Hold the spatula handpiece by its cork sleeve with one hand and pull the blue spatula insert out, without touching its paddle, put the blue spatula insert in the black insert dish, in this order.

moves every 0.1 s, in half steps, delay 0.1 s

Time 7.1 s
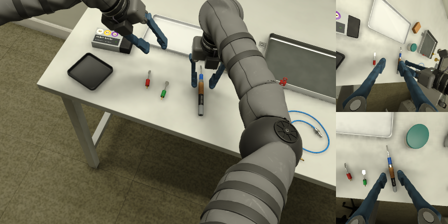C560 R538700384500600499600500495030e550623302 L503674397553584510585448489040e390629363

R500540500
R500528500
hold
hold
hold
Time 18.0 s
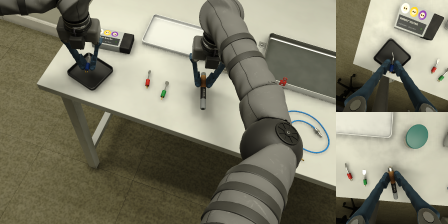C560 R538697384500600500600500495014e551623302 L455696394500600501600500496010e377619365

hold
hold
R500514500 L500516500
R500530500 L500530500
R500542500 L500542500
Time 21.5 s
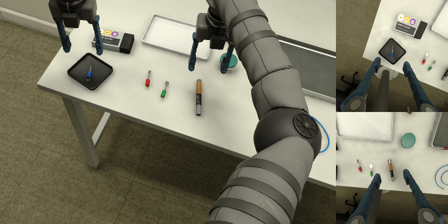C560 R538678384500600500600500495070e554614302 L455677394500600500600500496071e376609366

done
